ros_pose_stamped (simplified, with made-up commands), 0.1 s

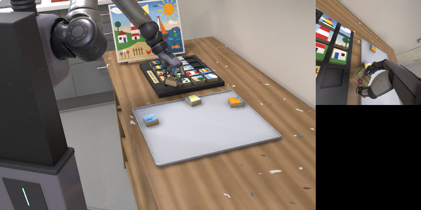R 341 -343 80, -5 8 -100, -18 -98 -7, 39, tips 12 13 105, 20 65 105, 5 65 105, -9 36 47. Base. Camera -721 -599 610, 83 25 -51, 26 -96 -5
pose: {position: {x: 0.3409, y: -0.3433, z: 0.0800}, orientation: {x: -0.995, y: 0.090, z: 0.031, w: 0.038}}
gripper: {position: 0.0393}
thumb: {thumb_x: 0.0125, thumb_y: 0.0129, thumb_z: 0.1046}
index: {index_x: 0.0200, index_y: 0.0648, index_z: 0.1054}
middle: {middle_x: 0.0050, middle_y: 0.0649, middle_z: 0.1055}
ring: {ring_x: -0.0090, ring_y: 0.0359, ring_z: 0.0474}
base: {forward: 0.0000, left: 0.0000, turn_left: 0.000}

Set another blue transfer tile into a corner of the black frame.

pose: {position: {x: 0.3620, y: -0.3235, z: 0.0784}, orientation: {x: -0.947, y: 0.315, z: 0.028, w: 0.055}}
gripper: {position: 0.0246}
thumb: {thumb_x: 0.0135, thumb_y: 0.0241, thumb_z: 0.1026}
index: {index_x: 0.0191, index_y: 0.0598, index_z: 0.1044}
middle: {middle_x: 0.0054, middle_y: 0.0587, middle_z: 0.1042}
ring: {ring_x: -0.0090, ring_y: 0.0360, ring_z: 0.0473}
base: {forward: 0.0001, left: 0.0000, turn_left: 0.000}
